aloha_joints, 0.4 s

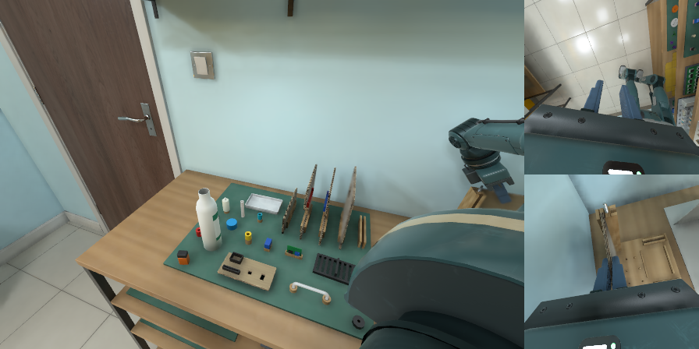R joints 40 103 -73 55 76 -81 -72, 64 -842 201, -57 -34 -75, -51 86 0, 5. L joints 143 83 -117 125 111 -108 44, 308 350 333, 0 0 -100, 0 -100 0, 31. Torso joints 407. Base. Head -39 33. Camera 98 -56 575, 65 -53 -54, -63 -78 0
[2.504, 1.441, -2.035, 2.184, 1.934, -1.883, 0.773, 0.28, 0.701, 1.803, -1.279, 0.953, 1.334, -1.407, -1.256, 0.04, 0.407, 0.000, 0.000, 0.000, -0.681, 0.576]

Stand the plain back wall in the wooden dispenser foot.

[2.504, 1.439, -2.035, 2.184, 1.934, -1.882, 0.774, 0.28, 0.698, 1.796, -1.291, 0.949, 1.339, -1.395, -1.249, 0.05, 0.407, 0.000, 0.000, 0.000, -0.680, 0.575]
